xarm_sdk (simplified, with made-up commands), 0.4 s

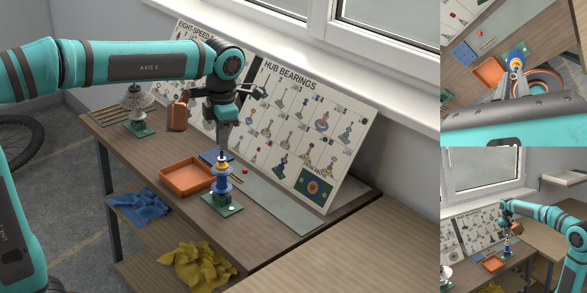R 567 -30 191, 1 1 -100, -30 -95 -1, 16. Camera -57 -912 873, 48 69 -54, 82 -58 0
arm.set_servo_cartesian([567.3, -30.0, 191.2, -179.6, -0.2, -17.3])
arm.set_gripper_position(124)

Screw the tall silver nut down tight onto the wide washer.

arm.set_servo_cartesian([562.2, -34.9, 190.1, -180.0, -0.3, -16.9])
arm.set_gripper_position(0)
